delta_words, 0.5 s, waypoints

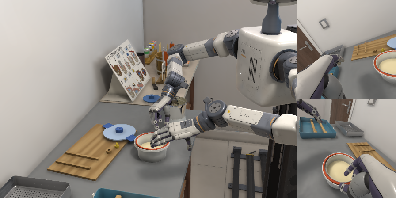R 38 697 1298, 10 92 -37, -87 -10 -49, 10, tips 15 29 124, 15 64 125, 6 44 70, -10 41 63, -21 39 58. L 63 647 1072, -31 93 21, 95 30 8, 96, tips 15 24 117, 21 -117 118, 4 -117 119, -13 -118 115, -28 -115 95. Base. Camera 799, -1 40 92, 100 3 0

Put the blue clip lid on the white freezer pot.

R up 26 tipaway 0 open 1t500499500i500501500m500500504r500500503l500500500 L right 1t500500500i500500500m500500500l500500500 B500500500
